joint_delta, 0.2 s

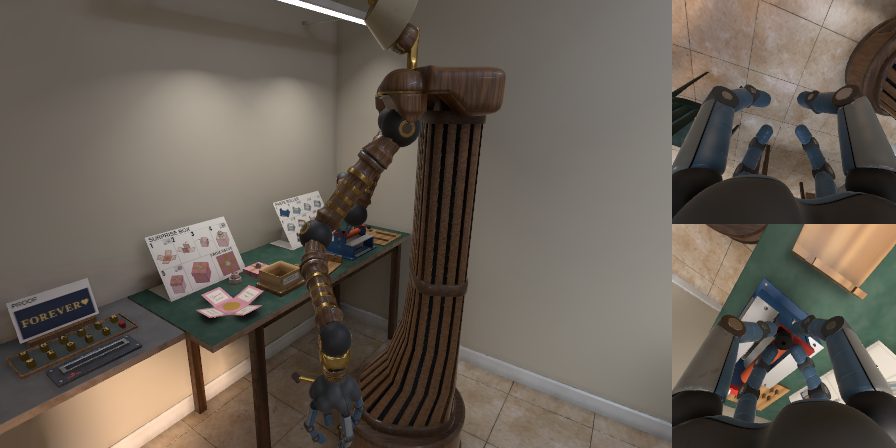R joints -55 33 125 128 -28 -105 -45, 311 -477 155, 0 0 -100, 79 -61 0, 35, tips 0 -27 178, 28 0 178, 0 28 179, -27 0 179. L joints 15 41 101 81 -42 -76 13, 256 739 -3, 0 0 -100, 52 -86 0, 59, tips 0 40 179, 39 0 179, 0 -39 179, -39 0 179. Torso joints 575. Base. Camera 190 1549 826, 8 -95 -30, -100 -8 0

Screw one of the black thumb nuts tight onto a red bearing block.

R412443536501554470302496t500502500i498500500m500496499r502500500 L501500500498500501501501t500500500i501500500m500500500r500500500 B500500500
